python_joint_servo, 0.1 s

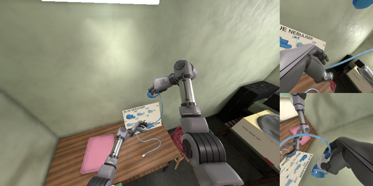R joints 81 -8 43 43 -99 -92, 723 -48 640, 44 19 -88, -31 95 5, 27, tips 15 29 124, 23 72 125, 5 71 125, -12 43 56, -28 40 51. L joints 35 -6 47 74 -43 -8, 671 -7 289, 7 -96 -29, -100 -7 -1, 37, tips 15 -21 124, 23 -74 125, 5 -72 125, -13 -73 122, -34 -73 109. Torso joints 704. Base. Head 6 40. Camera 245 9 1028, 76 8 -64, 10 -99 0
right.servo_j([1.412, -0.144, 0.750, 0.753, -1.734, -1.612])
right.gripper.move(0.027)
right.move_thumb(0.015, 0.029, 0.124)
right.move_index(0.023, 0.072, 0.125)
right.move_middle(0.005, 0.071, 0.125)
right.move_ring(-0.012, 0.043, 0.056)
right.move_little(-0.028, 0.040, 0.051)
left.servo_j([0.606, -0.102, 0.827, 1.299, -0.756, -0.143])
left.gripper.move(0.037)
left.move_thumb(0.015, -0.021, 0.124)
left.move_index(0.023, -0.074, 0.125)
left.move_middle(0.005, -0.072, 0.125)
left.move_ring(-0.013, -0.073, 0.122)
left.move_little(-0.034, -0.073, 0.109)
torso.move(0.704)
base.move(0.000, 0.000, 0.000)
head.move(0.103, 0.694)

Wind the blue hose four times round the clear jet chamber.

right.servo_j([1.413, -0.143, 0.749, 0.754, -1.734, -1.612])
right.gripper.move(0.013)
right.move_thumb(0.021, 0.070, 0.103)
right.move_index(0.021, 0.048, 0.117)
right.move_middle(0.005, 0.048, 0.115)
left.servo_j([0.607, -0.107, 0.823, 1.293, -0.751, -0.144])
left.move_thumb(0.015, -0.022, 0.124)
left.move_index(0.023, -0.072, 0.125)
head.move(0.101, 0.694)
